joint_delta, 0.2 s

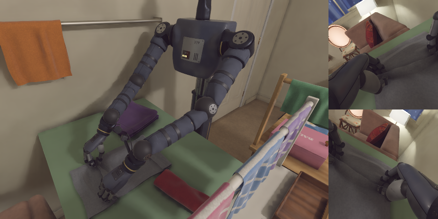R joints 40 6 -42 54 7 -46 51, 696 -74 821, 12 19 -97, 98 -15 9, 0, tips 17 40 123, 22 56 125, 3 56 125, -12 50 121, -28 52 109. L joints 47 2 -31 35 32 -35 6, 725 78 818, 5 -22 -97, -98 15 -9, 5, tips 17 -45 118, 21 -63 123, 4 -67 123, -12 -70 122, -28 -71 109. Torso joints 789. Base. Camera 905 490 1441, -65 -55 -53, -66 75 3

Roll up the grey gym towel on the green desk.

R500499500498500501500499t502525488i498484493m501492497r500500500l500500500 L489505500518495505505495t500493498i500508499m501505500r500506500l500506500 B500500500
